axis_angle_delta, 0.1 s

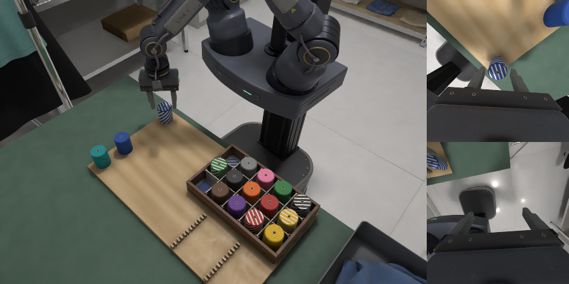R 281 -302 261, 0 0 -100, 0 -100 0, 110. L 425 -66 81, 0 0 -100, 76 -65 0, 57. Base. Camera 806 611 780, -43 -49 -76, -75 66 -1

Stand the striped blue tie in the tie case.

right position: 0.0 0.0 0.0; rotation: -0.61 -0.79 -0.01 0.1
left position: 0.0 0.0 -1.2; rotation: -0.88 -0.46 -0.16 0.1
base: 0.0 0.0 0.0
